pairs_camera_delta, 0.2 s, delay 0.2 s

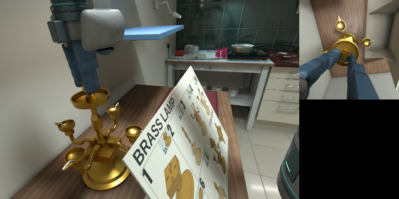R -133 -31 363, 6 89 45, 74 27 -62, 27. Base. Camera 412, -5 -89 -45

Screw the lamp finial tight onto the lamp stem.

position x=-12 y=+2 z=-4 rotation rx=+2.7 ry=+47.3 rz=+24.6 grip=-27 | base forward=+0 left=+0 turn_left=+0.0
